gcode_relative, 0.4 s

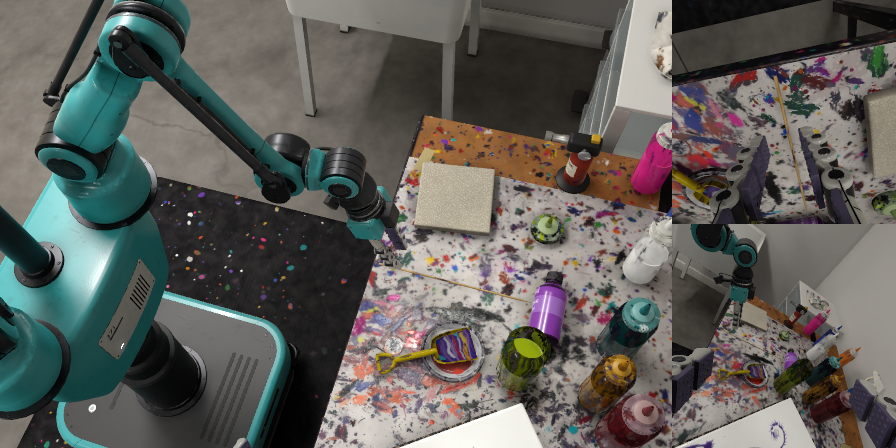R 563 -213 423, 23 90 -38, 91 -6 41, 116. L 566 239 78, 33 -1 -94, -1 100 -2, 30. Camera 732 -314 1289, -21 42 -88, 95 31 -8

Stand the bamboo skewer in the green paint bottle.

T2 G91 G1 X-0.3 Y-0.1 Z-1.5 A0.2 B0.0 C-0.2 S30.1
